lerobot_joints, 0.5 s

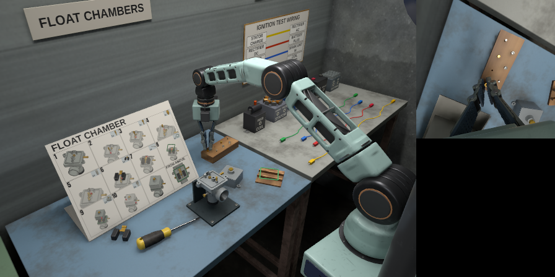R joints -4 55 0 55 0 71 44, 681 45 56, -1 0 -100, -65 -76 1, 8. Torso joints 284. Base. Camera -198 622 719, 71 -47 -52, -56 -82 -3
{"j1.pos": -4.2, "j2.pos": 54.5, "j3.pos": -0.3, "j4.pos": 54.9, "j5.pos": 0.1, "j6.pos": 71.0, "j7.pos": 44.1, "grip.pos": 6, "t1.pos": 283.9, "forward.pos": 0.0, "left.pos": 0.0, "turn_left.pos": 0.0}

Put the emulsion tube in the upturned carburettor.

{"j1.pos": -4.7, "j2.pos": 49.3, "j3.pos": 0.2, "j4.pos": 55.7, "j5.pos": -0.3, "j6.pos": 75.2, "j7.pos": 41.8, "grip.pos": 0, "t1.pos": 284.0, "forward.pos": 0.0, "left.pos": 0.0, "turn_left.pos": 0.0}
